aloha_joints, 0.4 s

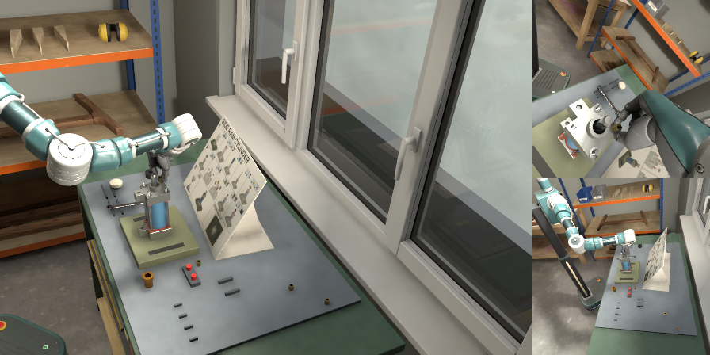R joints -16 62 23 75 99 -92 -95, 342 -517 1006, 0 0 -100, 32 95 0, 0, tips 11 35 125, 20 56 126, 7 45 70, -10 41 63, -21 40 56. Torso joints 873. Base. Camera -778 -1297 1920, 77 30 -56, 40 -91 6
[-0.271, 1.086, 0.406, 1.310, 1.735, -1.601, -1.658, 0.00, 0.011, 0.035, 0.125, 0.020, 0.056, 0.126, 0.007, 0.045, 0.070, -0.010, 0.041, 0.063, -0.021, 0.040, 0.056, 0.873, 0.000, 0.000, 0.000]

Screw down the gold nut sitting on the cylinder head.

[-0.272, 1.085, 0.407, 1.310, 1.734, -1.601, -1.658, 0.02, 0.016, 0.032, 0.125, 0.016, 0.059, 0.125, 0.007, 0.045, 0.070, -0.010, 0.041, 0.062, -0.021, 0.040, 0.056, 0.873, 0.000, 0.000, 0.000]
